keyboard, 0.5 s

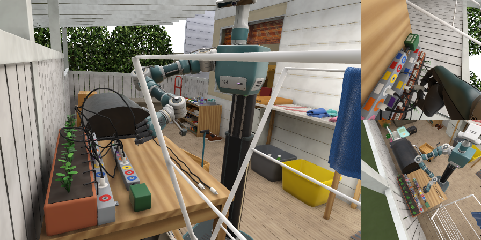R -154 284 772, -86 50 -4, 6 2 -100, 2, tips 18 35 106, 19 58 108, 6 45 62, -10 43 55, -22 42 51. Base. Camera 421, 2 25 97, 100 -6 0

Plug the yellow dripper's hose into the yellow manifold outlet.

> a6 f25 s10 k1 e1 j1 x2 thumb -1 -2 0 index 0 2 1
